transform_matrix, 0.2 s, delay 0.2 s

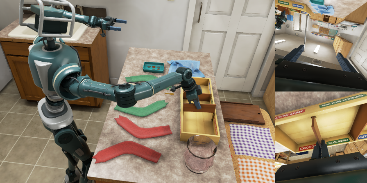R 564 -563 96, 37 -29 -88, 62 78 0, 4. L 536 190 250, 69 -72 -1, 72 69 1, 110. Base. Camera -170 -1175 900, 41 67 -62, 86 -51 1
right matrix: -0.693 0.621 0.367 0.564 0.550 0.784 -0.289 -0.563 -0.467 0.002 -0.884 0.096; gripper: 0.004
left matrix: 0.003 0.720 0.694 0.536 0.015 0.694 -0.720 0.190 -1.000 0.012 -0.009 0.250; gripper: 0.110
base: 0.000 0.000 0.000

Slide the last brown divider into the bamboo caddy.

right matrix: -0.713 0.624 0.320 0.566 0.568 0.782 -0.257 -0.564 -0.410 -0.001 -0.912 0.073; gripper: 0.000
left matrix: 0.003 0.720 0.694 0.536 0.015 0.694 -0.720 0.190 -1.000 0.012 -0.008 0.250
